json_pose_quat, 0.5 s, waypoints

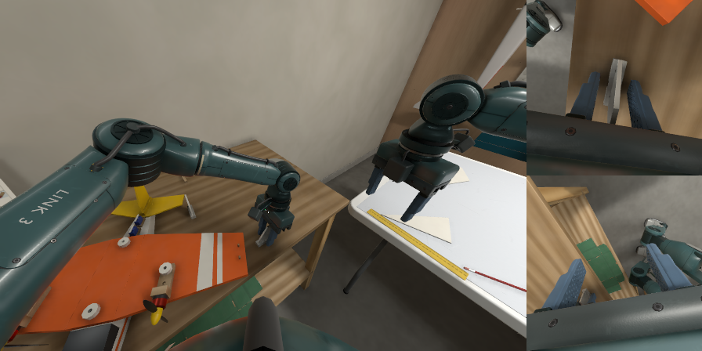R 388 -270 212, 0 -1 -100, -91 -41 1, 74. L 428 -8 24, -15 21 -97, 82 57 0, 34. Base. Head 0 38. Camera 116 0 495, 79 0 -62, 0 -100 0
{"right": {"position": [0.388, -0.270, 0.212], "rotation": [0.004, 0.839, -0.544, 0.001], "gripper": 0.074}, "left": {"position": [0.428, -0.008, 0.024], "rotation": [0.114, -0.461, -0.878, -0.059], "gripper": 0.034}, "base": [0.000, 0.000, 0.000], "head": [0.000, 0.663]}

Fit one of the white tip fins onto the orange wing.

{"left": {"position": [0.428, -0.008, 0.016], "rotation": [0.113, -0.461, -0.878, -0.059], "gripper": 0.021}, "head": [-0.003, 0.661]}
